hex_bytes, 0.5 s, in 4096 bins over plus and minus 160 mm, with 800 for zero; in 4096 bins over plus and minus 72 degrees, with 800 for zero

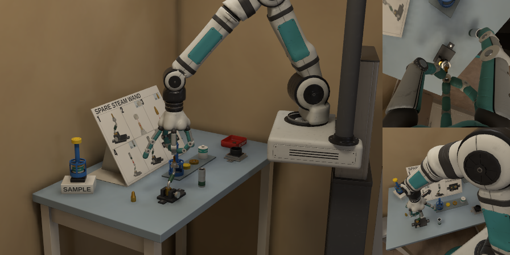R -51 659 1775, 0 100 0, 58 0 -81, 13, tips 0 -14 132, 94 -30 143, 9 13 132, -8 11 132, -94 -30 143. Base. Camera 814, 0 31 95, 100 -1 0

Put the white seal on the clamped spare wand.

7FC809824800800800FFF8008008008008008008008008008008008007FF7FF7F2800800800
